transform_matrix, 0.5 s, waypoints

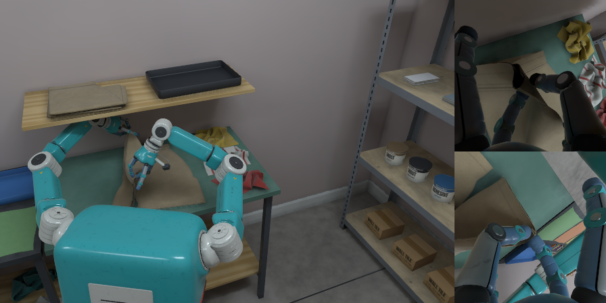R 350 106 985, -28 50 -82, -40 72 57, 0, tips 0 -8 121, 75 0 122, 0 6 120, -76 0 122. L 739 279 950, 65 -45 -61, 51 -35 79, 0, tips 0 8 121, 75 0 122, 0 -5 119, -75 0 122. Base. Camera -748 -393 1858, 83 11 -55, 14 -99 0
right matrix: -0.872 -0.404 -0.278 0.350 -0.490 0.716 0.497 0.106 -0.002 0.569 -0.822 0.985; gripper: 0.000; thumb: 0.000 -0.008 0.121; index: 0.075 0.000 0.122; middle: 0.000 0.006 0.120; ring: -0.076 0.000 0.122
left matrix: 0.571 0.507 0.646 0.739 0.821 -0.347 -0.454 0.279 -0.006 0.789 -0.614 0.950; gripper: 0.000; thumb: 0.000 0.008 0.121; index: 0.075 0.000 0.122; middle: 0.000 -0.005 0.119; ring: -0.075 0.000 0.122
base: 0.000 0.000 0.000

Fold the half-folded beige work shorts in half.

right matrix: -0.871 -0.403 -0.281 0.345 -0.491 0.706 0.510 0.109 -0.007 0.582 -0.813 0.994; thumb: 0.000 0.003 0.114; middle: 0.000 -0.008 0.110; ring: -0.075 0.000 0.122
left matrix: 0.585 0.495 0.642 0.731 0.811 -0.356 -0.464 0.290 -0.001 0.792 -0.610 0.952; thumb: 0.000 -0.003 0.114; index: 0.076 0.000 0.121; middle: 0.000 0.009 0.110
